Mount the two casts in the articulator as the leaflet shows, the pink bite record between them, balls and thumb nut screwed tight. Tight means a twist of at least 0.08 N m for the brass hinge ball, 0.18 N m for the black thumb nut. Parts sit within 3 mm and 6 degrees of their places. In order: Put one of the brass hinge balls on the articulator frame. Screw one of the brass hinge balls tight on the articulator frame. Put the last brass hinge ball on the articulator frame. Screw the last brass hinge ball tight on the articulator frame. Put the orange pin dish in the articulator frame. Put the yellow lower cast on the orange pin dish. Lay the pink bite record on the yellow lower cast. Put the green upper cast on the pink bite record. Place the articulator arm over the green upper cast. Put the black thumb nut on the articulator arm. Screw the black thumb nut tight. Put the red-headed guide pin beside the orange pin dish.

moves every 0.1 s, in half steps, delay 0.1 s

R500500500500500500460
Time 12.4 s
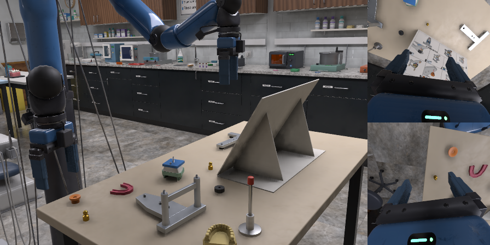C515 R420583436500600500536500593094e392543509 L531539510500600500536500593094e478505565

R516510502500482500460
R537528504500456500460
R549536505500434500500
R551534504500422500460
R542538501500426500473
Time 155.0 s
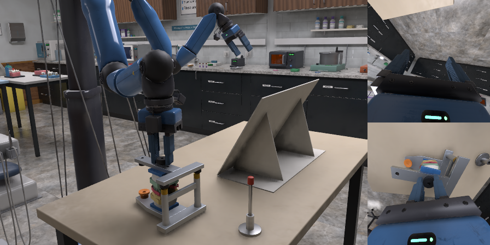C515 R482578444500600500590500456027e444533512 L568526662557582503461524589094e480536658

R499504498500602500500
R497504499500602500500
R497504499500602500500
R497504499501602502500
R497504499501602502500
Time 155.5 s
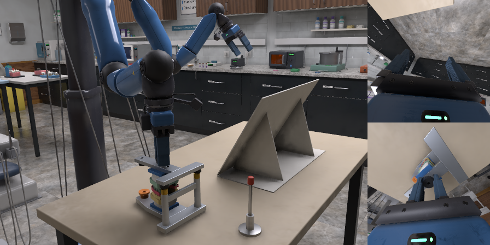C515 R482578444500600500514500401027e444533512 L568526662557582503461524589094e480536657

R498502501500602500500
R498502501500602500500
R498500501500596500514
R498500501500562500509
R498500501500528500500
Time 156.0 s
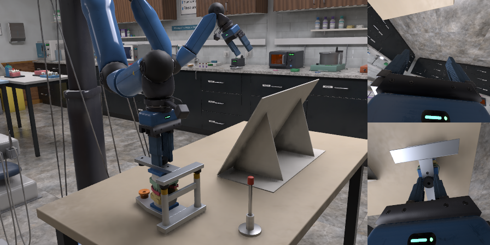C515 R482578444500600500430500428027e444532512 L568526662557582503461524589094e481536657

hold
hold
R500500500500500500500
hold
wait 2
R500498500500454500500
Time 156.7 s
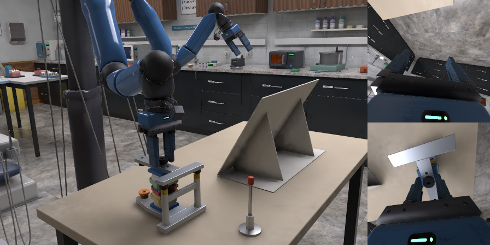C515 R482578444500600500425500433036e444533512 L568526662557582503461524589094e481536657

R500498500500408500500
R500498500500392500500
R500498500500390500500
R500500500500390500500
R500500500500390500500
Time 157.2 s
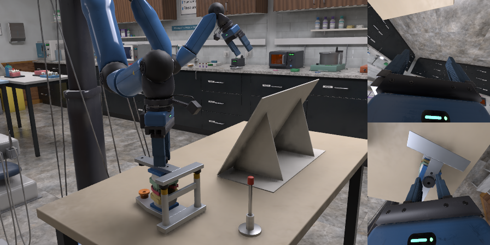C515 R482578444500600500492500400036e444532512 L568526662557582503461524589094e481536657

R498500501500390500500
R498498501500392500500
R500498500500392500500
R500500500500390500500
R500500500501390502500
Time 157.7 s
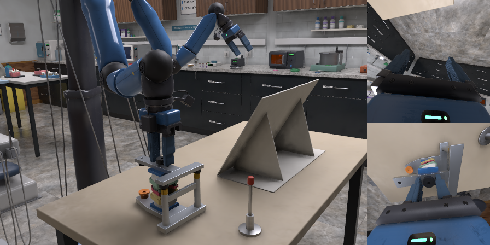C515 R482577444500600500582500443036e443533513 L568526662557582503461524589094e480536657

R500500500501390502500
R500498500500390500500
R500500500500392500500
R500500500500392500500
R500500500500390500500
